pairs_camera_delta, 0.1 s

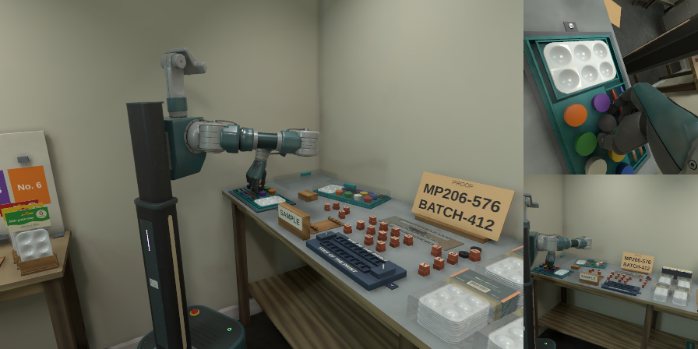R -10 70 1518, 6 83 55, -48 51 -72, 23, tips 15 20 125, 15 73 126, 6 43 75, -10 40 66, -22 39 60. Base. Camera 488, -4 -97 -25

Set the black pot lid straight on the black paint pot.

position x=-1 y=+0 z=+0 rotation rx=+0.1 ry=+1.0 rz=+0.3 grip=+1 thumb thumb_x=+0 thumb_y=+1 thumb_z=-1 index index_x=+0 index_y=+1 index_z=+0 middle middle_x=+0 middle_y=+1 middle_z=+0 ring ring_x=+0 ring_y=+0 ring_z=+0 little little_x=+1 little_y=+0 little_z=+0 | base forward=+0 left=+0 turn_left=+0.0
